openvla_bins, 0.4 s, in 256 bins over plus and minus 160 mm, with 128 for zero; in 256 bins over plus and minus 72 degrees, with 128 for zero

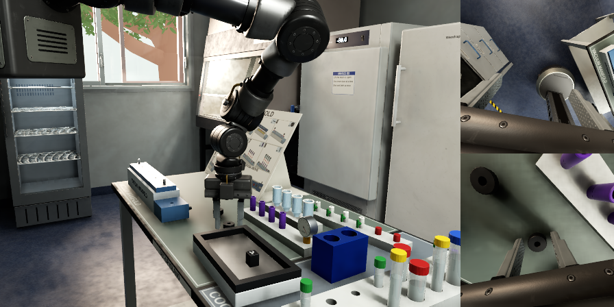R -4 174 894, 0 98 20, 99 2 -12, 44. L -722 -338 1221, 0 98 20, 96 6 -28, 110. Base. Camera 362, 0 -98 -20

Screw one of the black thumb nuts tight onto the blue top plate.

128 128 128 128 128 128 42 128 128 128 128 128 128 255 128 128 128
